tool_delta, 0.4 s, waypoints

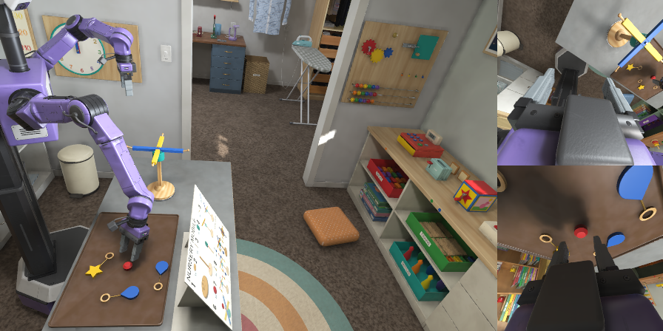R -322 916 721, -19 94 -29, 84 0 -54, 50. L -485 540 1314, 0 100 -1, 47 -1 -88, 94. Base. Camera 992, 7 56 83, 99 -12 0

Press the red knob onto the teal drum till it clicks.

R499503526500500501500 L498503500500500500500 B500500500
